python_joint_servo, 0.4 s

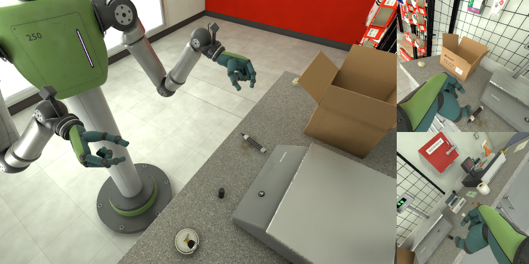R joints 16 14 -36 133 -8 -69 115, 505 1 175, 53 81 -25, 81 -57 -14, 16, tips 15 25 124, 16 68 125, 6 43 74, -10 40 65, -21 40 59. L joints 8 16 32 133 15 -85 68, 487 447 170, 76 -28 -58, -35 -94 0, 18, tips 15 -23 124, 16 -70 125, 6 -43 74, -10 -40 66, -21 -39 60. Camera 885 -30 597, -55 39 -74, 59 81 -2
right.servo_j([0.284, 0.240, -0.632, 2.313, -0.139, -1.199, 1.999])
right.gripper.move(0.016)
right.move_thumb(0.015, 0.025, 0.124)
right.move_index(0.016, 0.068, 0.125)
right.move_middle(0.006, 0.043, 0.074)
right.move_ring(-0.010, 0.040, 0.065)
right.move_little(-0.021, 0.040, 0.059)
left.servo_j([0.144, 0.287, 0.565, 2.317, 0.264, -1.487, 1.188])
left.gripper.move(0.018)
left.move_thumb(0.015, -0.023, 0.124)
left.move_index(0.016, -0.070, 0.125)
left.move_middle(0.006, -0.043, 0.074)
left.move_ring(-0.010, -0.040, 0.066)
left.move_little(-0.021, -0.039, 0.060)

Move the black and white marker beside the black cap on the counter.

right.servo_j([0.320, 0.155, -0.905, 2.146, -0.593, -1.262, 2.282])
right.gripper.move(0.021)
right.move_thumb(0.015, 0.022, 0.124)
right.move_index(0.015, 0.072, 0.125)
right.move_middle(0.006, 0.043, 0.075)
right.move_ring(-0.010, 0.040, 0.067)
right.move_little(-0.021, 0.040, 0.060)
left.servo_j([0.331, 0.277, 0.239, 2.129, -0.170, -1.676, 1.330])
left.gripper.move(0.021)
left.move_thumb(0.015, -0.021, 0.124)
left.move_index(0.016, -0.072, 0.125)
left.move_middle(0.006, -0.043, 0.075)
left.move_ring(-0.010, -0.040, 0.067)
left.move_little(-0.021, -0.040, 0.060)
